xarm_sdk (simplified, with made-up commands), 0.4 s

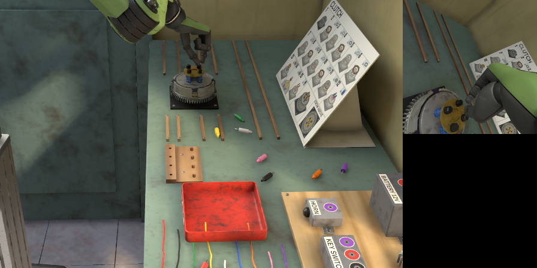R 382 -531 121, -20 -23 -95, 65 -76 5, 0, tips 12 38 123, 16 57 124, 7 45 63, -10 42 57. Base. Camera -1140 -619 814, 85 4 -53, 7 -100 3
arm.set_servo_cartesian([382.3, -530.9, 120.7, 176.8, 17.6, 39.5])
arm.set_gripper_position(0)
arm.move_thumb(11.6, 38.1, 122.5)
arm.move_index(16.4, 57.1, 124.0)
arm.move_middle(6.9, 44.8, 63.3)
arm.move_ring(-10.2, 42.1, 56.8)
base.move(0.0, 0.0, 0.0)

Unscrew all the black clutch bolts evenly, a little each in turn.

arm.set_servo_cartesian([361.5, -534.6, 119.0, 176.9, 8.0, -2.5])
arm.set_gripper_position(51)
arm.move_thumb(14.6, 32.0, 123.5)
arm.move_index(15.7, 62.1, 125.8)
arm.move_middle(6.7, 43.9, 70.3)
arm.move_ring(-10.1, 39.9, 65.9)
base.move(0.2, 0.0, 0.0)
